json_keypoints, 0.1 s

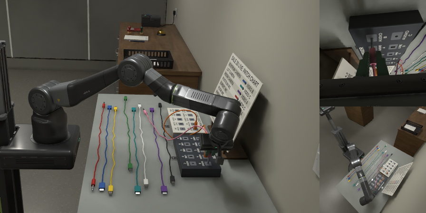R 693 -257 955, -1 62 -79, -100 -1 0, 13. Base. Camera 369 -1478 1664, 9 91 -39, 100 -8 6
{"arm": {"points": [693.3, -331.6, 1049.1, 708.9, -257.4, 954.7, 676.4, -257.6, 954.7]}, "base": [0.0, 0.0, 0.000]}

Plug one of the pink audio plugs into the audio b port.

{"arm": {"points": [692.9, -331.0, 1043.7, 702.4, -256.8, 949.3, 682.2, -257.0, 949.4]}, "base": [-0.1, 0.0, 0.000]}
